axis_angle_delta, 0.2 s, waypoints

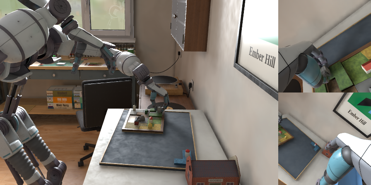R 484 -309 449, 0 0 -100, 97 25 0, 119, tips 21 -14 152, 30 130 154, 6 130 155. L 706 282 65, 1 0 -100, -100 -3 -1, 17, tips 21 -40 153, 33 -77 154, 9 -77 154. Camera 820 -1334 716, -14 94 -32, 99 15 1

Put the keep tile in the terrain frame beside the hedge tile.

right position: 0.0 0.0 0.0; thumb: 0.0 0.0 0.0; index: 0.0 0.0 0.0; middle: 0.0 0.0 0.0
left position: 0.0 0.1 -0.5; rotation: -0.73 0.65 0.21 1.0; gripper: 0.2; thumb: 0.1 -1.4 -0.4; index: -0.1 0.7 -0.2; middle: 0.0 0.6 -0.3
